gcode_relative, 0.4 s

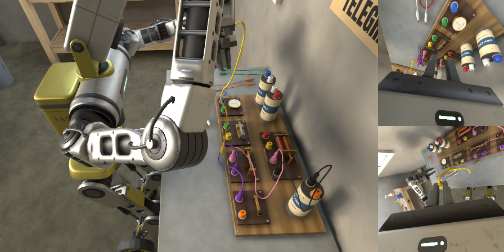R 395 -61 584, 29 50 -81, -7 -84 -54, 10. L 463 251 255, 17 -47 -87, 94 33 1, 24. Base. Camera 291 -582 845, 1 66 -75, 100 -4 -2

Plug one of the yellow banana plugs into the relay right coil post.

T1 G91 G1 X-24.8 Y19.8 Z-23.1 A5.7 B19.3 C7.3 S0.3
